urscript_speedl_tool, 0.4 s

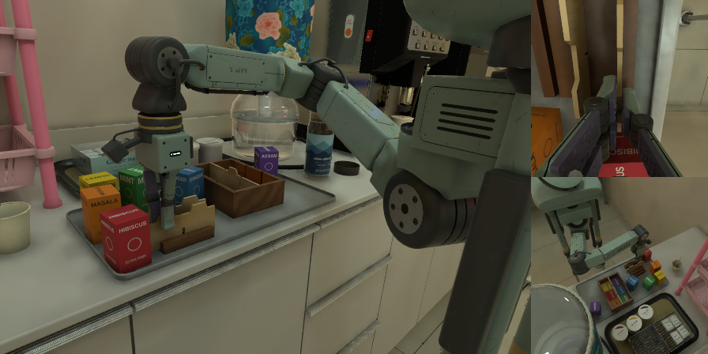R -153 259 520, 0 100 0, 68 0 -73, 3. Base. Camera 320, 2 33 95, 100 -5 0

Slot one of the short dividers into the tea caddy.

speedl(in_tool([0.025, -0.015, -0.152, 0.00, 0.00, 0.00]), a=5)
rq_move(255)
set_base([0.000, 0.000, 0.000])
